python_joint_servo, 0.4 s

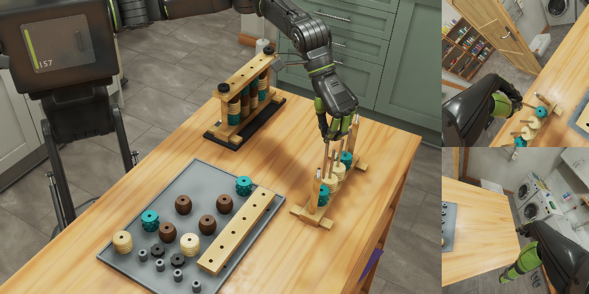R joints 91 33 -55 87 -121 100 -138, 580 -179 341, 0 0 -100, 100 0 0, 96, tips 15 -12 123, 21 106 124, 4 106 125, -13 107 122, -28 104 102. L joints 116 62 -116 64 93 -54 15, 600 522 240, 4 0 -100, -98 -21 -4, 0, tips 15 -39 125, 24 -53 125, 7 -53 125, -10 -41 63, -21 -39 56. Torso joints 453. Base. Camera 1302 27 938, -71 24 -66, 34 94 -2
right.servo_j([1.588, 0.571, -0.959, 1.517, -2.110, 1.749, -2.409])
right.gripper.move(0.096)
right.move_thumb(0.015, -0.012, 0.123)
right.move_index(0.021, 0.106, 0.124)
right.move_middle(0.004, 0.106, 0.125)
right.move_ring(-0.013, 0.107, 0.122)
right.move_little(-0.028, 0.104, 0.102)
left.servo_j([2.027, 1.083, -2.030, 1.121, 1.622, -0.948, 0.255])
left.gripper.move(0.000)
left.move_thumb(0.015, -0.039, 0.125)
left.move_index(0.024, -0.053, 0.125)
left.move_middle(0.007, -0.053, 0.125)
left.move_ring(-0.010, -0.041, 0.063)
left.move_little(-0.021, -0.039, 0.056)
torso.move(0.453)
base.move(0.000, 0.000, 0.000)

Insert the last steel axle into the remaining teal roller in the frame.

left.servo_j([1.995, 1.089, -2.026, 1.114, 1.621, -0.917, 0.247])
left.move_thumb(0.015, -0.043, 0.124)
left.move_index(0.023, -0.050, 0.125)
left.move_middle(0.007, -0.052, 0.125)
left.move_ring(-0.010, -0.041, 0.062)
left.move_little(-0.021, -0.039, 0.057)
